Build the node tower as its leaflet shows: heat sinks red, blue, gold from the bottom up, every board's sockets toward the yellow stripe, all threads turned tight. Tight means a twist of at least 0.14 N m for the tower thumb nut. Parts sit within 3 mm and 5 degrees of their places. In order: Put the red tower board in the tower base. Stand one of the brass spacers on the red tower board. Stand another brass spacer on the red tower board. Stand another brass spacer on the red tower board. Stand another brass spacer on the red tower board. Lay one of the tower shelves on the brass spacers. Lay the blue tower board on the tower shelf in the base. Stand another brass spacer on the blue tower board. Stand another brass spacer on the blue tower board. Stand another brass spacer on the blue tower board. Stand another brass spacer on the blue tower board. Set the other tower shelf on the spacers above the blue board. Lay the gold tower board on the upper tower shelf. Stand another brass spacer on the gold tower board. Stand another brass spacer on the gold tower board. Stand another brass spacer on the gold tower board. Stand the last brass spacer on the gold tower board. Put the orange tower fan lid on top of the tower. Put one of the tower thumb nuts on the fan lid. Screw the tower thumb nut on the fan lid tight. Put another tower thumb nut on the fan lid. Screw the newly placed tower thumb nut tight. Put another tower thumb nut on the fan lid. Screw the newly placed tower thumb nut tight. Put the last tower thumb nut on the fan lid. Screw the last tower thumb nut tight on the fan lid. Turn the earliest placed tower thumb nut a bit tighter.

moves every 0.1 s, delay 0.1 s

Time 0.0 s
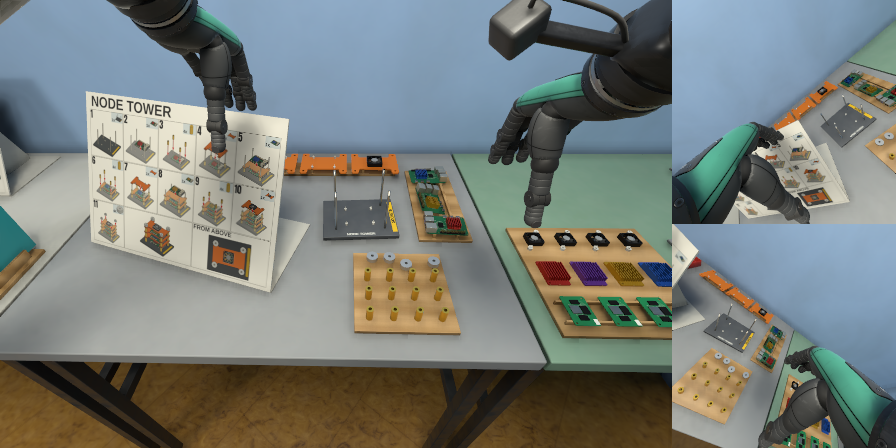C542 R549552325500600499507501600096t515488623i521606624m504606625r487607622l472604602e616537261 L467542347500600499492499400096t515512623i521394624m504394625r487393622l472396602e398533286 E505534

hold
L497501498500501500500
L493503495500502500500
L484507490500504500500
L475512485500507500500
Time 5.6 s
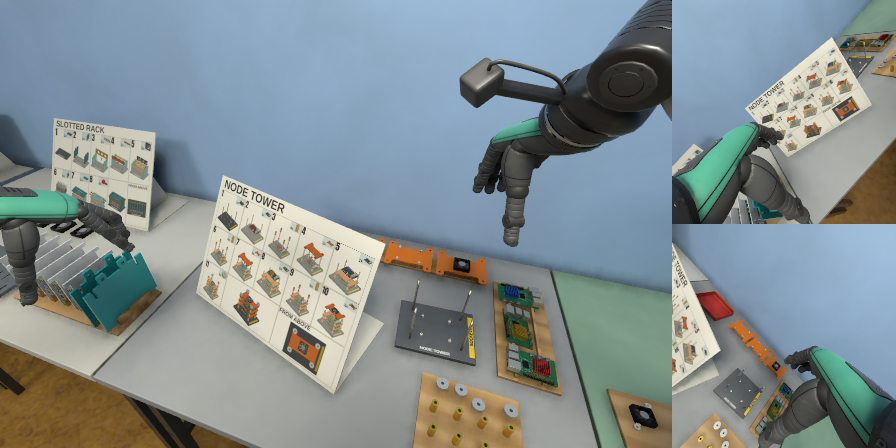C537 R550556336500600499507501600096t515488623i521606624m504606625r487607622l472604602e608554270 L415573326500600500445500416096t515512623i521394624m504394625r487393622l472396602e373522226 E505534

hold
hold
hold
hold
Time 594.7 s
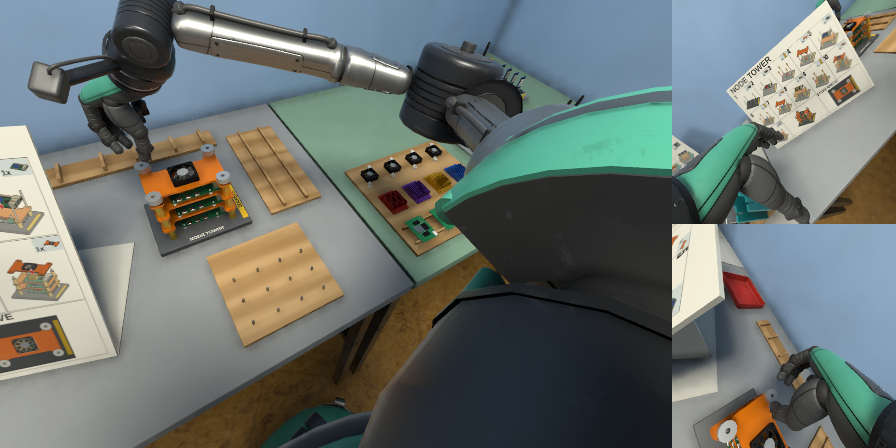C551 R430582346499600500409499542030t515524624i523569625m506569625r490540566l478539559e538545340 L376566221500600500530500404096t515512623i521394624m504394625r487393622l472396602e428510128 E454546

R500501500500482500500
R500501500500482500500
R500500500500482500500
R500500500500482500500
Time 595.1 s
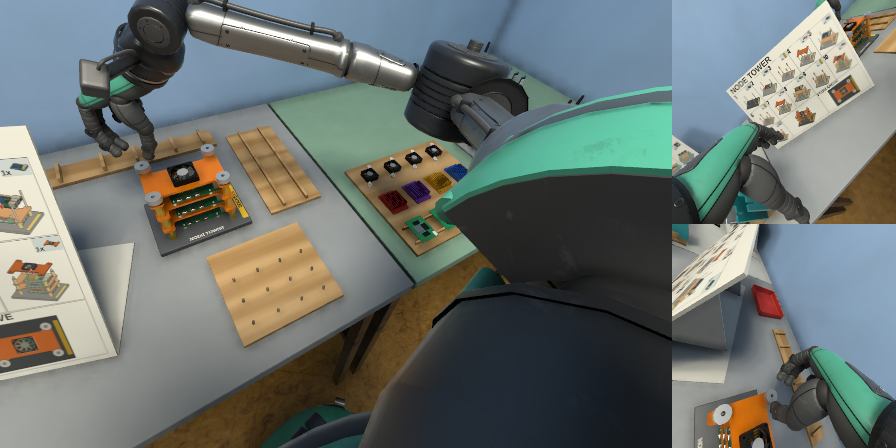C551 R430582346498600500401498516030t515524624i523569625m506569625r490540566l478539559e539545340 L376566221500600500530500404096t515512623i521394624m504394625r487393622l472396602e428510128 E454546

R501500500500482500500
R501501500500482500500
R500501500500482500500
R500501500500482500500
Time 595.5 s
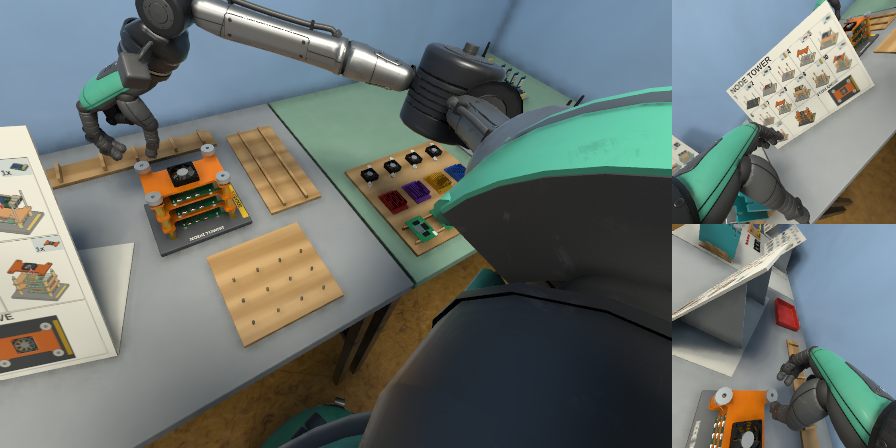C551 R430583346498600500401498489030t515524624i523569625m506569625r490540566l478539559e538545340 L376566221500600500530500404096t515512623i521394624m504394625r487393622l472396602e428510128 E454546

R500501500499482500500
R500501500500482500500
R500501500500482500500
R500501500500484500500e488497499
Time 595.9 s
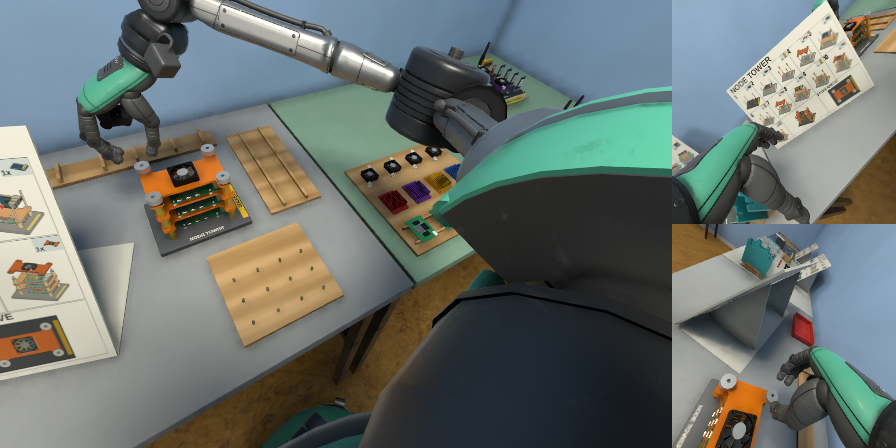C551 R430583346498600499407498463030t515524624i523569625m506569625r490540566l478539559e533547339 L376566221500600500530500404096t515512623i521394624m504394625r487393622l472396602e428510128 E454546

R500501500500486500500
R501503500500490500500
R501504500500494500500
hold
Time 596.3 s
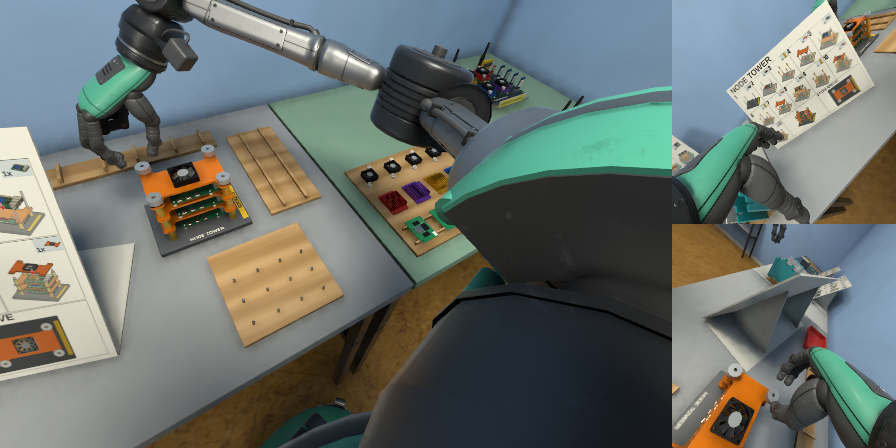C551 R430584346498600498416498445030t515524624i523569625m506569625r490540566l478539559e529546339 L376566221500600500530500405096t515512623i521394624m504394625r487393622l472396602e428510128 E454546

R500501500
hold
hold
R501501500
R501504501
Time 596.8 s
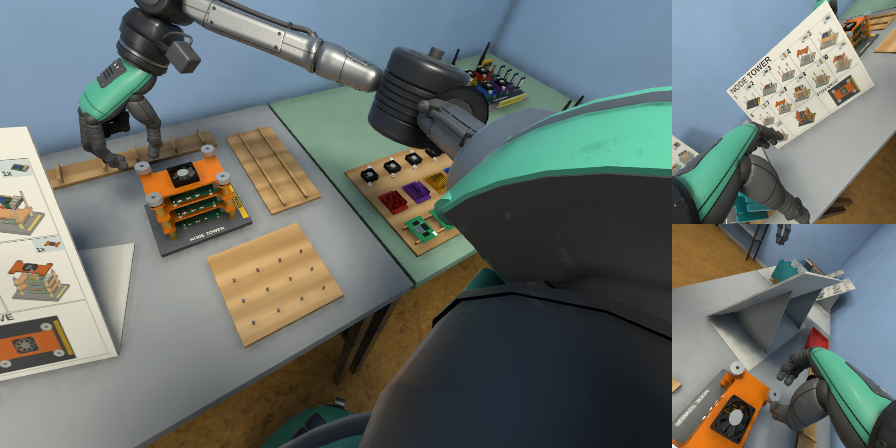C551 R430585346498600498418498443030t515524624i523569625m506569625r490540566l478539559e528547339 L376566221500600500530500404096t515512623i521394624m504394625r487393622l472396602e428510128 E454546

R501507501
R500509500
R500509500
R500507500
